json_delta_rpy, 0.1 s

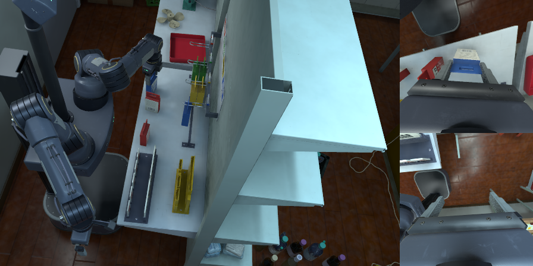R 226 -549 222, 0 0 -100, 0 -100 0, 110. L 326 259 103, 0 0 -100, 33 94 0, 65. Base. Camera 459 -895 1436, 7 55 -83, 99 7 13

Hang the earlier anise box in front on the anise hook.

{"left": {"position": {"x": 0.0, "y": -0.2, "z": 2.8}, "grip": 0.58}}
